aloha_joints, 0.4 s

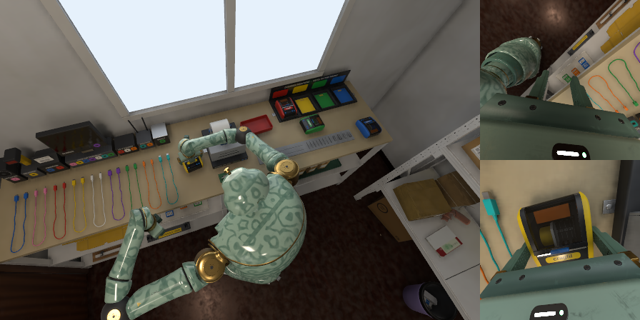R joints 87 17 -82 79 100 -109 120, 590 -79 854, 18 -8 -98, -39 -92 0, 110. L joints 120 72 -95 132 -116 118 -68, 375 295 998, -1 0 -100, 100 3 -1, 43. Torso joints 254. Base. Camera 6 214 2043, 28 -36 -89, -75 -66 3
[2.101, 1.255, -1.659, 2.301, -2.031, 2.060, -1.179, 0.39, 1.520, 0.289, -1.434, 1.384, 1.737, -1.906, 2.088, 1.00, 0.254, 0.000, 0.000, 0.000]

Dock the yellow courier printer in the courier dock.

[2.101, 1.255, -1.659, 2.301, -2.031, 2.060, -1.179, 0.39, 1.520, 0.289, -1.434, 1.384, 1.737, -1.907, 2.088, 0.89, 0.254, 0.000, 0.000, 0.000]
